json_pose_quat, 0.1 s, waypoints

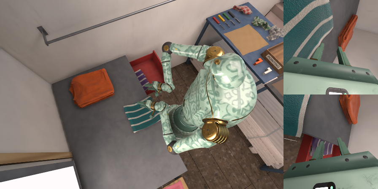R 451 -126 868, 80 -13 -58, 57 -12 81, 43. L 487 41 872, 83 -14 -54, 53 -10 84, 43. Base. Camera 424 394 1996, 5 -36 -93, -99 -17 1
{"right": {"position": [0.451, -0.126, 0.868], "rotation": [0.344, 0.684, 0.568, 0.302], "gripper": 0.043}, "left": {"position": [0.487, 0.041, 0.872], "rotation": [0.365, 0.673, 0.561, 0.314], "gripper": 0.043}, "base": [0.000, 0.000, 0.000]}

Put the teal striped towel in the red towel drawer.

{"right": {"position": [0.451, -0.131, 0.857], "rotation": [0.361, 0.610, 0.604, 0.364]}, "left": {"position": [0.457, 0.036, 0.854], "rotation": [0.384, 0.596, 0.593, 0.382]}, "base": [0.000, 0.000, 0.001]}
